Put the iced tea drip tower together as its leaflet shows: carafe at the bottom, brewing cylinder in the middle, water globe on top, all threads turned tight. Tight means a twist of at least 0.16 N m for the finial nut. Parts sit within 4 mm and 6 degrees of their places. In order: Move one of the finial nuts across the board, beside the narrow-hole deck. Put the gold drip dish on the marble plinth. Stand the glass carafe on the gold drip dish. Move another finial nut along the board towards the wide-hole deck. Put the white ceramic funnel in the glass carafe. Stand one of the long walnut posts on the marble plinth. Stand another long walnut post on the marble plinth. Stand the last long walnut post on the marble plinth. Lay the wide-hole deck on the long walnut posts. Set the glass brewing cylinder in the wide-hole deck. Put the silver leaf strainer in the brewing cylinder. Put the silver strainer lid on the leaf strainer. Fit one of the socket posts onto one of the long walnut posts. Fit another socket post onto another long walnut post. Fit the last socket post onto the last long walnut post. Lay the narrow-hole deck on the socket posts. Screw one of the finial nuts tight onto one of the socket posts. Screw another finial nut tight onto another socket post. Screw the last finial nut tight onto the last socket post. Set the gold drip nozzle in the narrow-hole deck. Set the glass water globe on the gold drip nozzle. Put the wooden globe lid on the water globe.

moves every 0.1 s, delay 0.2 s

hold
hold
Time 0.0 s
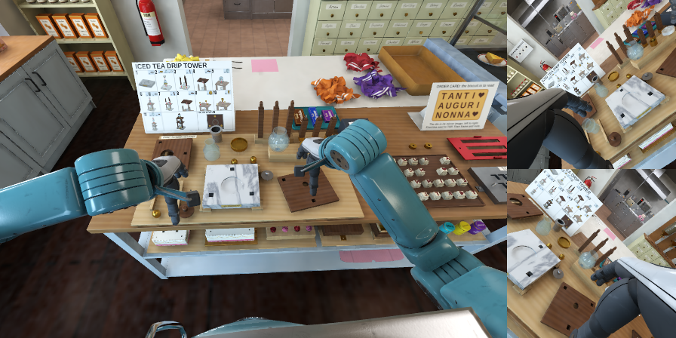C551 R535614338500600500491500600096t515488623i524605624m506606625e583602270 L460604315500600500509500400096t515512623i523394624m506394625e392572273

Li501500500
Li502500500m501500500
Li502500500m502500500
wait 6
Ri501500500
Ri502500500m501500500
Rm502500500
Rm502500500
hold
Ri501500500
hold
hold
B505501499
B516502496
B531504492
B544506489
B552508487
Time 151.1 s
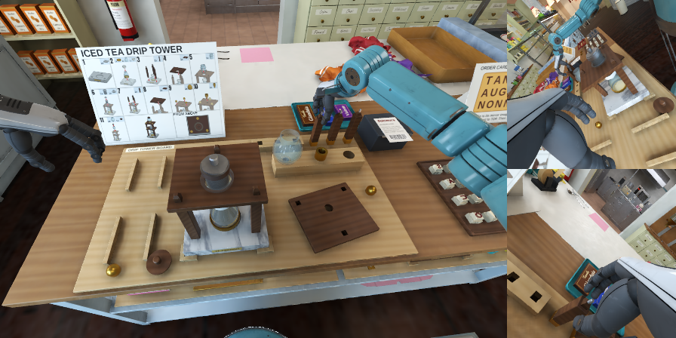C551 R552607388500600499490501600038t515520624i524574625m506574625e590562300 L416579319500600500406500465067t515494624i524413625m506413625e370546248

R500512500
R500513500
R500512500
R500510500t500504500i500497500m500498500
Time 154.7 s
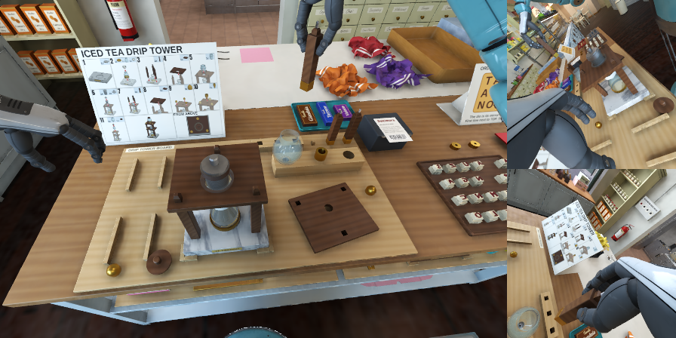C551 R527547363501600500428501570016t515532624i523563625m507563625e587538305 L416580319500600500406500465067t515494624i524413625m506413625e369546248

R455491456499481500500
R455490456499481501500t501523492
R455490456500481501500
R455490456500481500500
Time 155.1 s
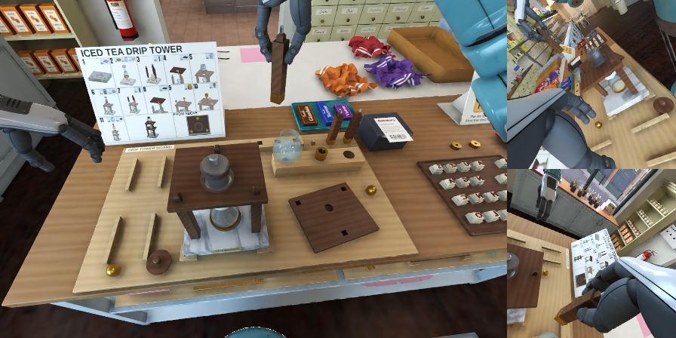C551 R508543344501600500412501547016t515532624i523563625m507563625e580537307 L416579319500600500406500465067t515494624i524413625m506413625e369546248

R455490456499482500500
R457492457499483500500
R460495459499485500500
R464499464500487500500
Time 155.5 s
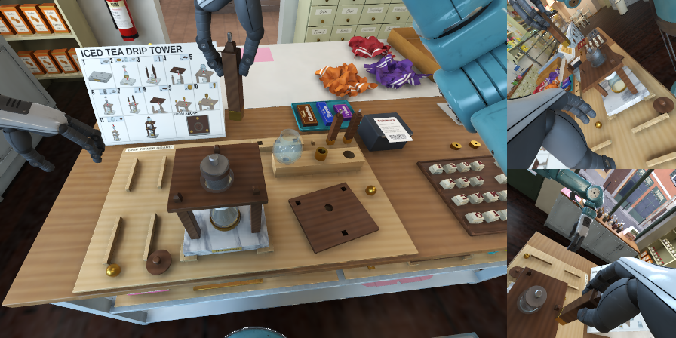C551 R486539323502600500402502519016t514532624i523563625m507563625e567534309 L416579319500600500406500465067t515494624i524413625m506413625e370546248

R468503468500489500500
R473508473500490501500
R476513477499492501500
R481519482499493500500
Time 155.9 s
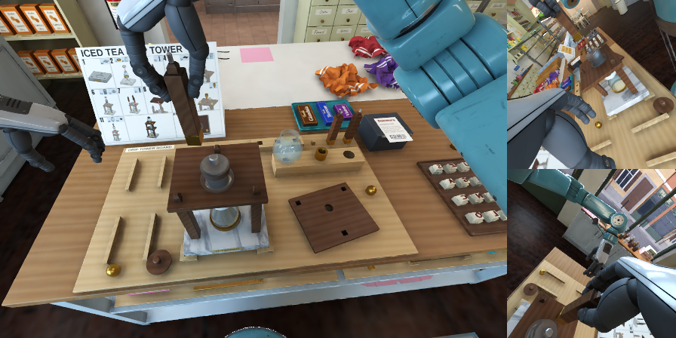C551 R474540311502600500400502504016t514532624i523563625m507563625e555534310 L416579319500600500406500465067t515494624i524413625m506413625e370546248

R485523485500493500500e492512499
R489528489500493501500e497517499
R493530493500494501500e500520499
R497527497500496500500e502518500
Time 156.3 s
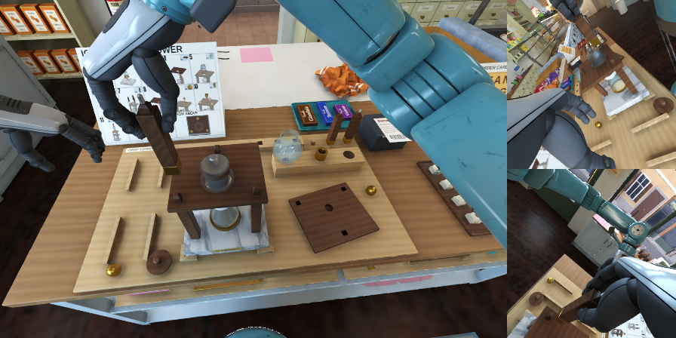C551 R467550305501600500400501494016t514532624i523563625m507563625e551540309 L416580319500600500406500465067t515494624i524413625m506413625e370546248

R499520499500498500500
R500511500
hold
hold
